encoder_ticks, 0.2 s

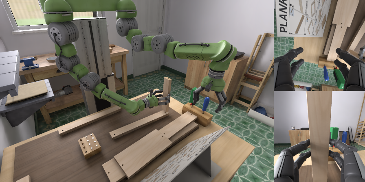R joints -35 -8 47 33 124 -62 -10, 421 275 182, 9 100 2, 100 -9 3, 40, tips 19 -27 145, 18 29 146, -18 29 146, -18 -27 146. L joints 5 61 25 14 43 -123 50, 706 254 289, 0 0 -100, -98 -21 0, 89, tips 18 52 147, 18 -52 147, -18 -52 147, -18 52 147. Torso joints 799. Base. Camera 963 -342 700, -70 49 -52, 58 82 -1
1649,1953,2581,2422,3454,1343,1934,40,19,-27,145,18,29,146,-18,29,146,-18,-27,146,2106,2743,2328,2206,2533,647,2611,89,18,52,147,18,-52,147,-18,-52,147,-18,52,147,799,0,0,2048

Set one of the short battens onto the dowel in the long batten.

1649,1952,2581,2423,3454,1343,1934,26,19,15,122,18,-28,107,-18,-28,108,-18,28,109,2105,2739,2334,2206,2534,645,2612,89,18,53,147,18,-52,147,-18,-52,147,-18,53,147,799,0,0,2048
